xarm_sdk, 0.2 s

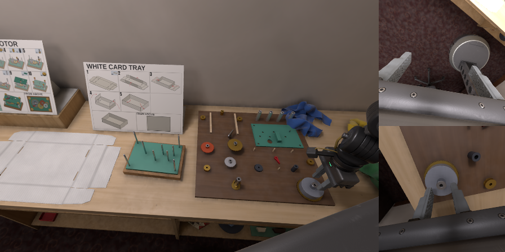R 254 -514 79, 0 0 -100, 93 -38 0, 33. L 295 458 312, 0 0 -100, 0 -100 0, 110. Base. Head -17 48. Camera 125 -23 652, 64 -19 -75, -29 -96 0
right.set_servo_cartesian([254.0, -513.8, 78.8, 180.0, 0.1, 67.8])
right.set_gripper_position(256)
left.set_servo_cartesian([295.1, 458.4, 311.7, 180.0, 0.0, 0.0])
left.set_gripper_position(850)
base.move(0.0, 0.0, 0.0)
head.move(-16.9, 48.2)

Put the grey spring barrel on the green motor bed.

right.set_servo_cartesian([254.3, -512.8, 62.7, 180.0, 0.1, 67.8])
left.set_servo_cartesian([295.2, 458.4, 311.7, 180.0, 0.0, 0.0])
head.move(-16.9, 48.3)
